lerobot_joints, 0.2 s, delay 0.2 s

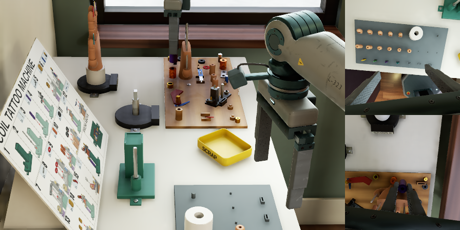R joints 49 77 -59 97 80 -82 38, 505 -579 88, 0 0 -100, -35 -94 0, 24. L joints 73 42 -73 118 81 -101 73, 527 195 178, 0 0 -100, 0 -100 0, 128. Torso joints 755. Base. Camera 914 925 767, -23 -83 -50, -97 25 1
{"right_j1.pos": 49.4, "right_j2.pos": 76.9, "right_j3.pos": -59.4, "right_j4.pos": 96.8, "right_j5.pos": 80.2, "right_j6.pos": -81.8, "right_j7.pos": 38.4, "right_grip.pos": 19, "left_j1.pos": 72.9, "left_j2.pos": 42.1, "left_j3.pos": -72.6, "left_j4.pos": 117.9, "left_j5.pos": 81.3, "left_j6.pos": -100.9, "left_j7.pos": 73.2, "left_grip.pos": 100, "t1.pos": 754.6, "forward.pos": 0.0, "left.pos": 0.0, "turn_left.pos": 0.0}

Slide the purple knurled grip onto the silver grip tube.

{"right_j1.pos": 53.0, "right_j2.pos": 71.6, "right_j3.pos": -59.4, "right_j4.pos": 99.9, "right_j5.pos": 78.2, "right_j6.pos": -87.0, "right_j7.pos": 32.4, "right_grip.pos": 0, "left_j1.pos": 72.9, "left_j2.pos": 42.1, "left_j3.pos": -72.7, "left_j4.pos": 117.9, "left_j5.pos": 81.3, "left_j6.pos": -100.9, "left_j7.pos": 73.1, "left_grip.pos": 100, "t1.pos": 754.7, "forward.pos": 0.1, "left.pos": 0.0, "turn_left.pos": 0.0}
